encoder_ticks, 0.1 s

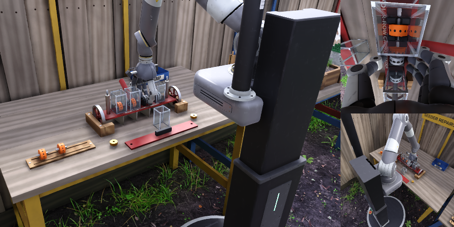R joints -36 49 -24 110 29 34 -27, 544 145 91, 0 0 -100, 100 8 0, 57, tips 0 -41 176, 30 39 178, 0 39 178, -30 39 178. Torso joints 899. Base. Camera -634 756 719, 74 -48 -47, -52 -85 4
1633,2600,1777,3296,2377,2439,1737,57,0,-41,176,30,39,178,0,39,178,-30,39,178,899,0,0,2048

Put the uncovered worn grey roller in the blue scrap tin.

1633,2600,1776,3296,2377,2440,1737,43,0,-30,176,30,32,178,0,30,178,-30,32,178,899,0,0,2048
